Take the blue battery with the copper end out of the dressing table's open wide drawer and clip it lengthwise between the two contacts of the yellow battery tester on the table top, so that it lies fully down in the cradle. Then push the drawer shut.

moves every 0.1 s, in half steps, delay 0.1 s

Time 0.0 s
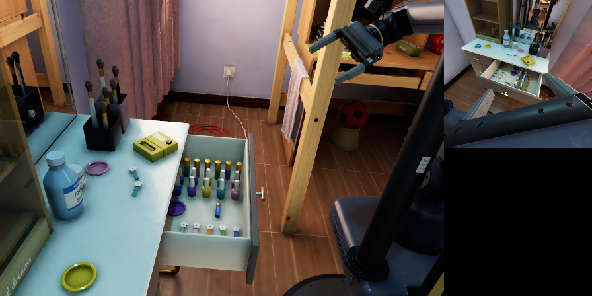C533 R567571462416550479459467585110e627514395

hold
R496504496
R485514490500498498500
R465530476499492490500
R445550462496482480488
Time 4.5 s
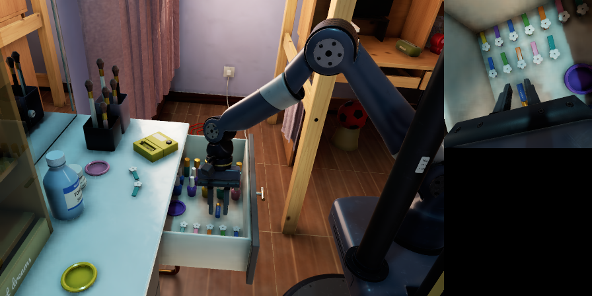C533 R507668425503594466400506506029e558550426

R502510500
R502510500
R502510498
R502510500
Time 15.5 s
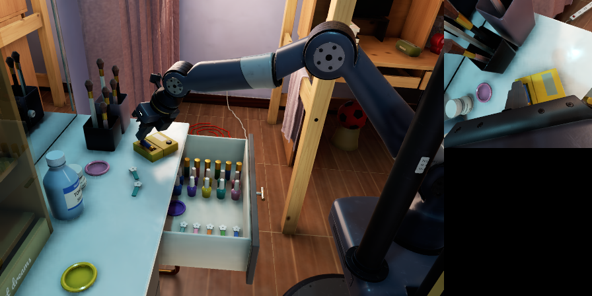C533 R450628455449583520563521575000e557550420

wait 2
R502504500
R502508500
R502514500
R502518500
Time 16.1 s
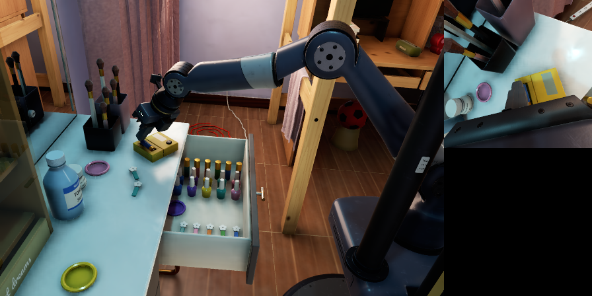C533 R450628455448583520563521575000e556550420

R504518500
R504516500
R504518500
hold
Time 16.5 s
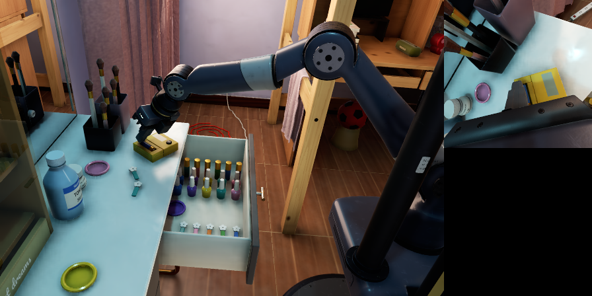C533 R450629455448583521563521575000e556550421

hold
R506492499
R514470498498502496500
R546454499494508499500
R582458497488514499500
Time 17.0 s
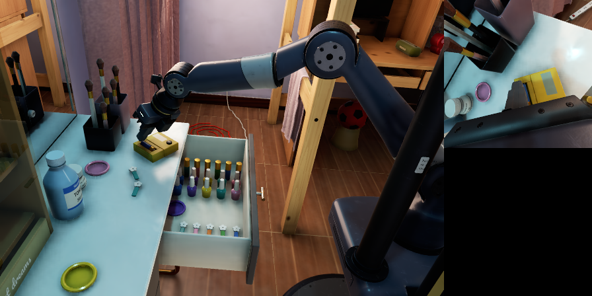C533 R452626455449584520564521573000e560545420

R596476497482522498500
R591496500477526496500
R563504501482522498500
R534502500490514499500
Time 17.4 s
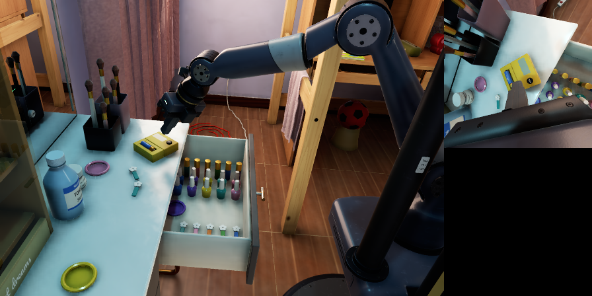C533 R471622455453587516575530558000e572534419

R514502498496506498500
R504500500
hold
hold
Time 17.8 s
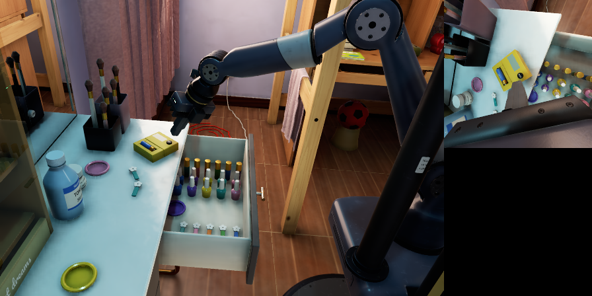C533 R473622455454587516578531554000e572534419

R516500500494504499500
R534502500488512499500
R564504501480526498500
R590506498472536497500
